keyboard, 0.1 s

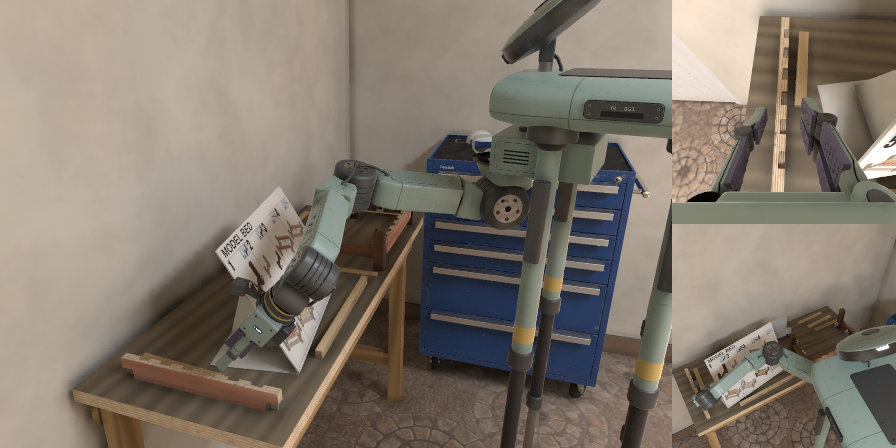R -200 556 802, -63 75 21, 31 -1 95, 42. Base. Camera 660, -1 36 93, 100 2 0

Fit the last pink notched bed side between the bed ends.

> a3 f3 s1 e1
